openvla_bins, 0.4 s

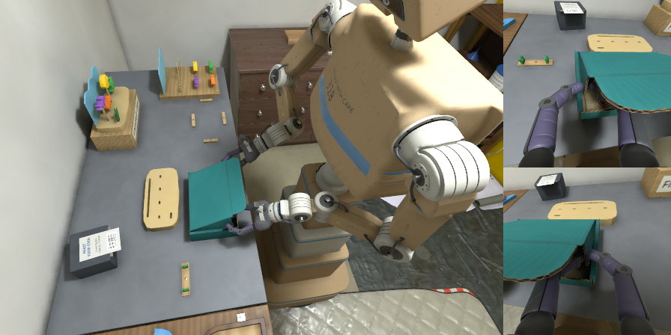R -105 -1 1038, -85 50 17, -27 -69 67, 0, tips 0 -7 145, 0 8 145. L -70 175 908, -90 25 36, -5 -87 49, 8, tips 0 12 145, 0 -13 147. Base. Camera 926, 7 -60 -80

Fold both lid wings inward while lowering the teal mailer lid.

128 128 128 128 128 128 0 128 128 128 128 128 128 133 127 127 128 128 128 38 128 129 128 128 127 129 128 128 128
